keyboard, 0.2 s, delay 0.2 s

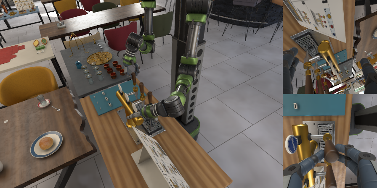R -114 677 984, 9 100 5, 84 -10 53, 20, tips 0 -18 145, 12 19 146, -12 19 146. L -52 710 614, -37 84 40, -93 -35 -11, 126, tips 0 75 146, 12 -74 147, -12 -74 147. Base. Camera 1003, -5 66 75, 100 8 0

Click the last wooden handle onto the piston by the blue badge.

R> a1 f4 x15
